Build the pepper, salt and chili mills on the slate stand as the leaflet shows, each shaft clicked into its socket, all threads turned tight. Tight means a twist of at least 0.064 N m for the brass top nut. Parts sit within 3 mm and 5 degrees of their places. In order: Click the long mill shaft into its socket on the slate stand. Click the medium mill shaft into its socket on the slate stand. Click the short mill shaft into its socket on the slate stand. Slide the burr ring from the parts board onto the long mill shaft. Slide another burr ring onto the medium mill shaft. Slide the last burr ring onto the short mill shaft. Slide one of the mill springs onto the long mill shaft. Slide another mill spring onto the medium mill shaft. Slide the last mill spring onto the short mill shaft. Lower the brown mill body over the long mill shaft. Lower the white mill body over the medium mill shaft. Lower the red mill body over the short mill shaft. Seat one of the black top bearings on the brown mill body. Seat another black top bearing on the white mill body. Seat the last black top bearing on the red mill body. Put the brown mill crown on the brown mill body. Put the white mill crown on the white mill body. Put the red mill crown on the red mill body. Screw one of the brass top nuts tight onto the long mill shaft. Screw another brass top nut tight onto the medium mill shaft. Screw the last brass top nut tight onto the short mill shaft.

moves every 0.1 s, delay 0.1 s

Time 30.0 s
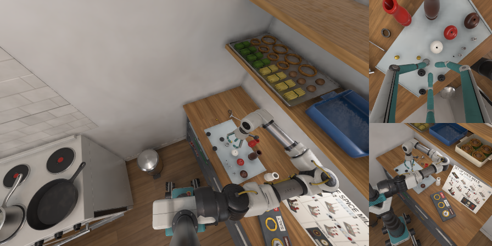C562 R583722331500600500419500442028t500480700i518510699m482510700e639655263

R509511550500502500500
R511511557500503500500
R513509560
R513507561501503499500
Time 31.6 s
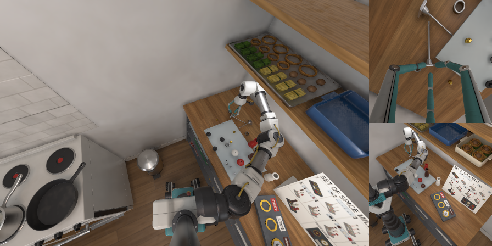C562 R599734401499600499413499450028t500480700i518510699m482510700e609666313

R500498499
hold
hold
hold
hold
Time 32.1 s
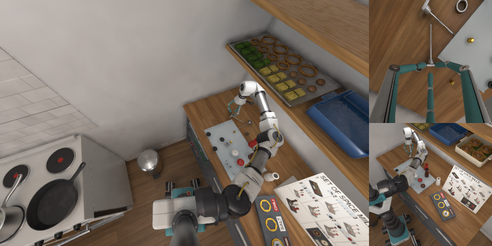C562 R600734402500600500413500450028t500480700i518510699m482510700e609666313

hold
R499506498
R499513498500499500500
R499518498
R499517498
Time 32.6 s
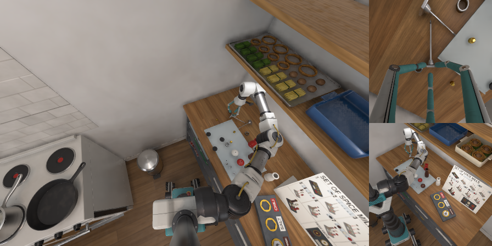C562 R600736402500600500413500450028t500480700i518510699m482510700e609667313

R499515498
R499511498
R499506499
hold
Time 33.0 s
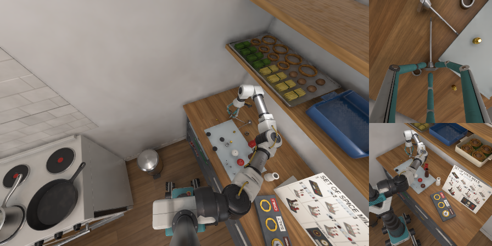C562 R600741402500600500414500450028t500480700i518510699m482510700e609669313

hold
hold
Rt500503500i498499501m503498500
Rt500505500i496498501m505497500
Rt500505500i496498500m505497500
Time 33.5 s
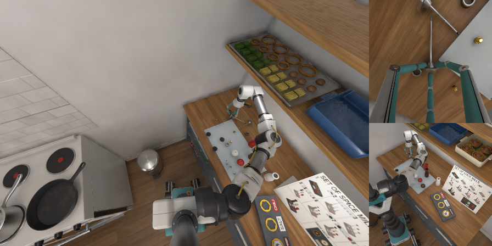C562 R600742402500600500414500450027t500481700i518510699m483510700e609670313

Rt500505500i495497500m505497500
Rt500505500i495497500m505497500
Rt500505500i495497500m505497500
Rt500506500i495497500m501499500
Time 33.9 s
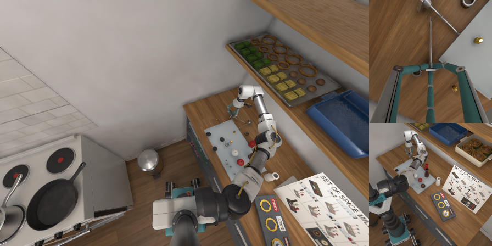C562 R600742402500600500414500450013t500487700i512507700m489506700e609670313

Rt500501499i494497499m501500499
Rt500500499i494497499
Ri494497499
Rt500504499i495498498m506497498
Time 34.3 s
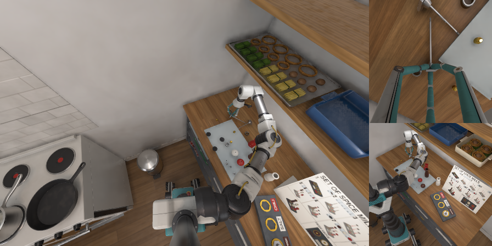C562 R600742402500600500414500450008t500489699i507503700m489506700e609670313

Rt500510496i488494494m514492494
Rt500515494i481490490m522488490
Rt500515495i480490490m523488490
Rt500513495
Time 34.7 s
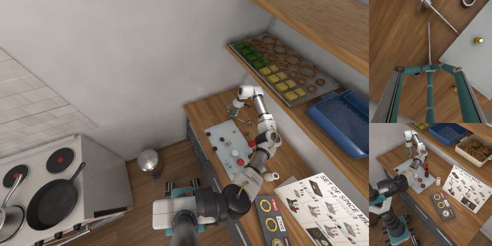C562 R600742402500600500414500450003t500493698i505501699m489505699e609670312

Rm523488490
hold
hold
R498489498
R495482498
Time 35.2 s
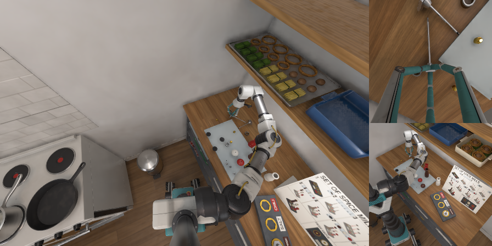C562 R600742402500600500414500450003t500494698i505501699m489505699e609670313

R486480498
R478486498
R477498498500500499500
R484508498
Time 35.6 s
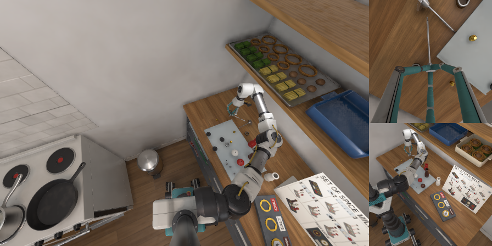C562 R596738402500600500414500450002t500494698i505501699m489505699e609668313

R492513498
R497512498
R498507499
hold
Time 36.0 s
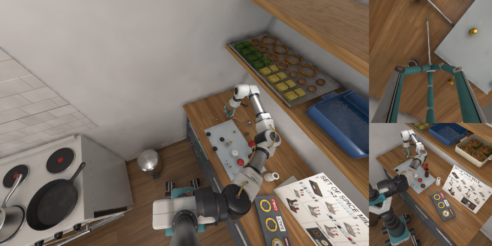C562 R593741402501600500414501450002t500494698i505501699m489505699e608670313

hold
hold
R499499498500501500500t500506498i490495496m512494496
Rt500501500i500500501m500500501
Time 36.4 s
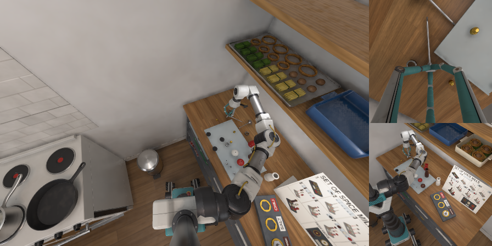C562 R592742402501600500414500450003t500494698i505501699m489505699e608670313

Rt500499500i501501500m499500500
R499497499500499500500t500499500i501501500m499501500
R499488499t500498499i502501499m499501499
R500477498500497500500t500498500i502502500m498501500
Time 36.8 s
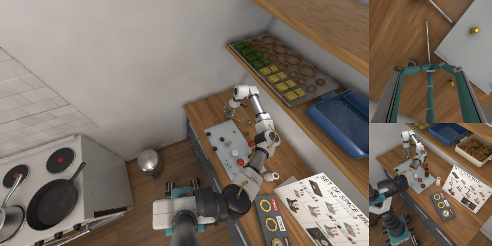C562 R593742402501600500413500450007t500492698i507502699m487507700e608670313

R502473496501491500500t500490501i510507500m494504500
R507478493500483500500t500484502i514509501m490507500
R514489489500473500500t500486501i512508500m492505499
R520498486500466500500
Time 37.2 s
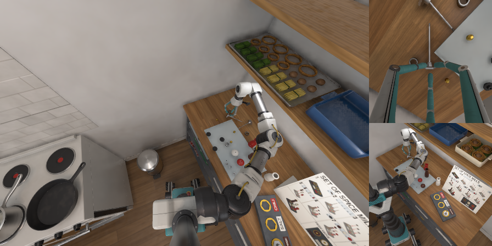C562 R593735401500600500418500443026t500482699i516509699m481511700e609667313

R522504485500467500500
R520506486500473500500t500499500i501501500
R513504490500483500500
hold
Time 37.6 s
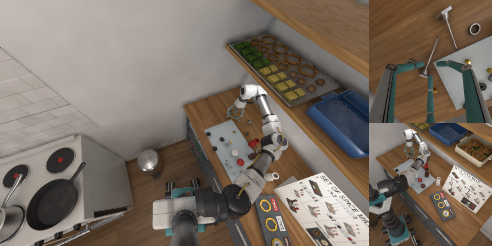C562 R601736397500600500447500415040t500474699i522513699m477513699e614667308

hold
hold
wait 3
R499507502500496500500
R499517504500493500500
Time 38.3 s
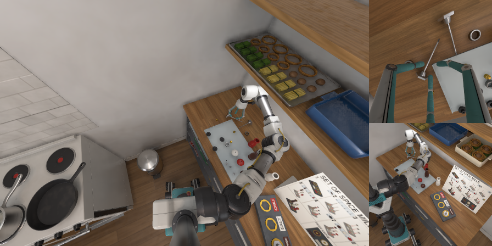C562 R602737396500600500450500413040t500474699i522513699m477513699e615667307

R499526505500492500500
R499528503
R499524501500497500500
R499518499
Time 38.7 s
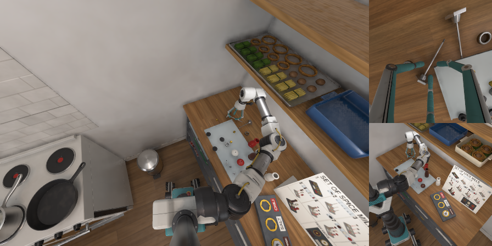C562 R602744398500600500457500410040t500474699i522513699m477513699e613670308

R499510499
R499504499
hold
hold
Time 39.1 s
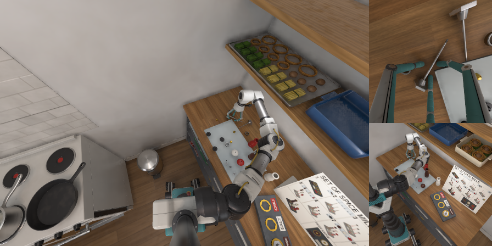C562 R602749398500600500458500409040t500474699i522513699m477513699e612672309

hold
Rt500513501i487493501
hold
Rt500514500i486492500
Rt500510499i486491499
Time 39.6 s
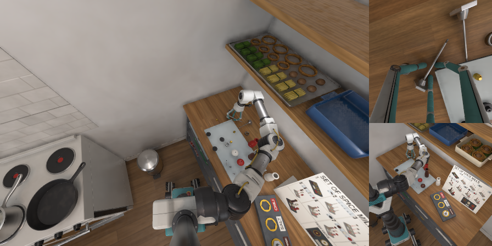C562 R602750398500600500458500409030t500481700i516510700m477513699e612672309

Ri493495499
Rt500503500i495496499
Rt500503499i499498498
Rt500504500i501498498
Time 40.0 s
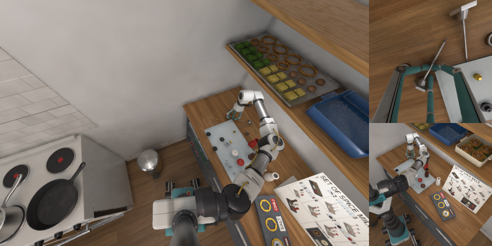C562 R602749398500600500458500409013t500492700i504503700m477513699e612672309

Rt500505499i502499498
Rt500505499i501500500
Rt500504498
Rt500503498
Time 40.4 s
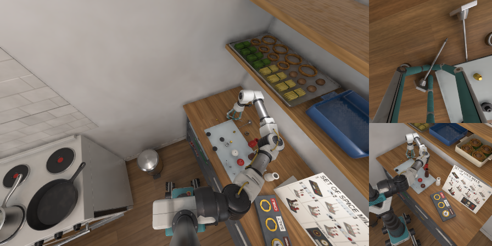C562 R602750398500600500458500409013t500495700i505504699m477513699e612672309

Rt500501498i500498500
Rt500499499
R498495499t500498500
R497491500t500499501
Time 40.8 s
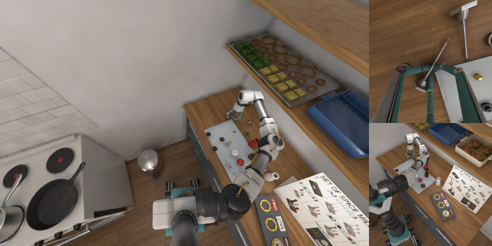C562 R602750398500600500458500409013t500495698i506505699m477513699e612672309

R495487501501504500500
R494485501501511500500
R493485501500517500500
R493485502500521500500t500501500
